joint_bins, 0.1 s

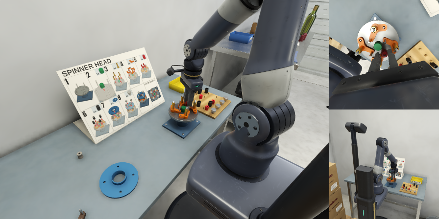R joints 20 18 118 0 44 -78, 341 -101 918, 0 0 -100, 84 -54 0, 23. Torso joints 492. Base. Camera 43 424 1314, 51 -62 -60, -76 -65 3

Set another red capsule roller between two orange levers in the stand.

128 125 127 128 132 128 72 128 128 128 128
